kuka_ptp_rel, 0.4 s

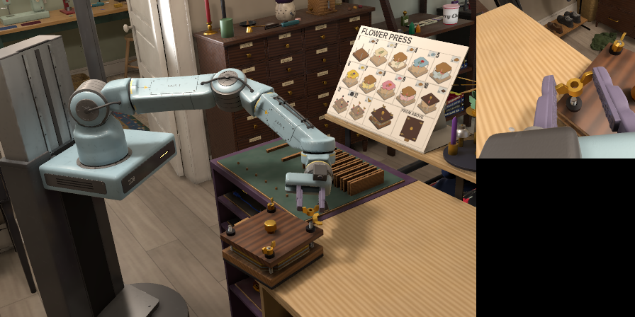R joints -24 86 -62 58 -32 49 84, 786 -156 134, 29 -92 -27, -93 -33 13, 37. Torso joints 569. Base. Camera 1143 -1207 788, -42 80 -42, 90 42 -10

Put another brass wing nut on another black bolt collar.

PTP_REL {A1 -1.59, A2 2.94, A3 -3.30, A4 2.03, A5 1.00, A6 -3.61, A7 9.36}
GRIP(27.7)
